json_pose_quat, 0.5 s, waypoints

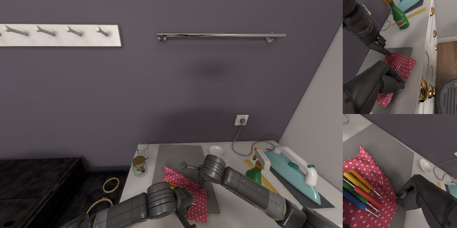R 436 -123 275, -16 3 -99, 97 -18 -16, 0, tips 13 39 124, 17 52 126, 6 45 63, -10 43 56, -22 42 51. L 323 -31 268, -6 6 -100, -73 68 8, 0, tips 13 -40 126, 18 -50 125, 6 -45 63, -10 -43 56, -22 -42 51. Base. Camera 93 3 822, 89 4 -44, 4 -100 0
{"right": {"position": [0.436, -0.123, 0.275], "rotation": [0.063, -0.766, -0.637, 0.051], "gripper": 0.000, "thumb": [0.013, 0.039, 0.124], "index": [0.017, 0.052, 0.126], "middle": [0.006, 0.045, 0.063], "ring": [-0.010, 0.043, 0.056], "little": [-0.022, 0.042, 0.051]}, "left": {"position": [0.323, -0.031, 0.268], "rotation": [0.017, 0.400, -0.916, -0.038], "gripper": 0.000, "thumb": [0.013, -0.040, 0.126], "index": [0.018, -0.050, 0.125], "middle": [0.006, -0.045, 0.063], "ring": [-0.010, -0.043, 0.056], "little": [-0.022, -0.042, 0.051]}, "base": [0.000, 0.000, 0.000]}

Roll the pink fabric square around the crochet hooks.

{"right": {"position": [0.428, -0.125, 0.272], "rotation": [0.068, -0.766, -0.637, 0.057], "thumb": [0.016, 0.054, 0.119], "index": [0.020, 0.037, 0.120], "little": [-0.021, 0.041, 0.051]}, "left": {"position": [0.313, -0.032, 0.270], "rotation": [0.021, 0.390, -0.919, -0.046], "thumb": [0.017, -0.060, 0.119], "index": [0.020, -0.033, 0.118], "little": [-0.021, -0.041, 0.052]}}
